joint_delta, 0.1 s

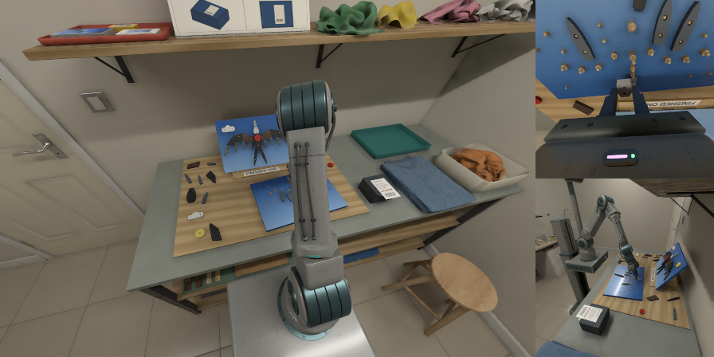R joints 1 34 -25 115 58 26 106, 562 -154 907, 34 3 -94, -6 100 1, 26. Torso joints 532. Base. Head -14 47. Camera 0 131 1543, 66 -17 -73, -25 -97 0

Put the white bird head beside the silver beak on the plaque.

R501494524530524472473487 B500500500 E500500
